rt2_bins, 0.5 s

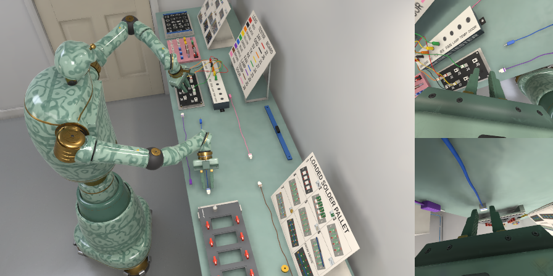R 554 -206 25, 0 -74 -68, 100 1 0, 26. L 496 309 172, 30 18 -94, -54 -78 -32, 22. Base. Camera 531 -1250 1448, 2 68 -73, 100 -8 -5

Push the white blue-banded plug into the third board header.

0 128 123 122 128 128 128 195 128 128 128 128 128 128 204 128 128 128
